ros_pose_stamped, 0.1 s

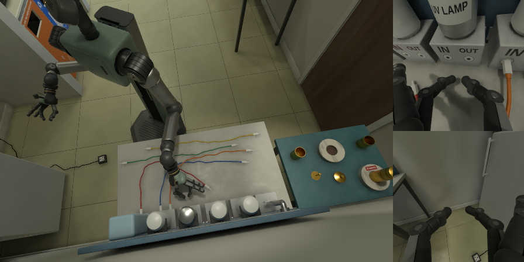R 438 -317 123, 88 32 -35, 34 -94 -1, 26, tips 0 -23 145, 23 102 129, 0 21 147, -23 103 129. L 474 642 49, 46 60 -65, 65 -73 -21, 10, tips 0 15 144, 23 -98 133, 0 -13 146, -23 -97 134. Base. Camera 515 786 1138, -34 -21 -92, -43 90 -5
right_pose: {position: {x: 0.4384, y: -0.3174, z: 0.1227}, orientation: {x: -0.810, y: -0.140, z: -0.560, w: 0.102}}
right_gripper: {position: 0.0262}
right_thumb: {thumb_x: 0.0000, thumb_y: -0.0229, thumb_z: 0.1450}
right_index: {index_x: 0.0230, index_y: 0.1024, index_z: 0.1291}
right_middle: {middle_x: 0.0000, middle_y: 0.0211, middle_z: 0.1467}
right_ring: {ring_x: -0.0230, ring_y: 0.1028, ring_z: 0.1288}
left_pose: {position: {x: 0.4741, y: 0.6417, z: 0.0495}, orientation: {x: -0.863, y: -0.284, z: -0.345, w: 0.236}}
left_gripper: {position: 0.0102}
left_thumb: {thumb_x: 0.0000, thumb_y: 0.0150, thumb_z: 0.1443}
left_index: {index_x: 0.0230, index_y: -0.0978, index_z: 0.1331}
left_middle: {middle_x: 0.0000, middle_y: -0.0129, middle_z: 0.1463}
left_ring: {ring_x: -0.0230, ring_y: -0.0967, ring_z: 0.1343}
base: {forward: 0.0000, left: 0.0000, turn_left: 0.000}

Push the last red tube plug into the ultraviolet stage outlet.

right_pose: {position: {x: 0.4379, y: -0.3171, z: 0.1228}, orientation: {x: -0.810, y: -0.140, z: -0.560, w: 0.102}}
right_gripper: {position: 0.0267}
right_thumb: {thumb_x: 0.0000, thumb_y: -0.0225, thumb_z: 0.1450}
right_index: {index_x: 0.0230, index_y: 0.1024, index_z: 0.1290}
right_middle: {middle_x: 0.0000, middle_y: 0.0206, middle_z: 0.1470}
right_ring: {ring_x: -0.0230, ring_y: 0.1026, ring_z: 0.1293}
left_pose: {position: {x: 0.4436, y: 0.6474, z: 0.0557}, orientation: {x: -0.829, y: -0.362, z: -0.349, w: 0.245}}
left_gripper: {position: 0.0278}
left_thumb: {thumb_x: 0.0000, thumb_y: 0.0229, thumb_z: 0.1451}
left_index: {index_x: 0.0230, index_y: -0.1028, index_z: 0.1291}
left_middle: {middle_x: 0.0000, middle_y: -0.0211, middle_z: 0.1472}
left_ring: {ring_x: -0.0230, ring_y: -0.1012, ring_z: 0.1306}
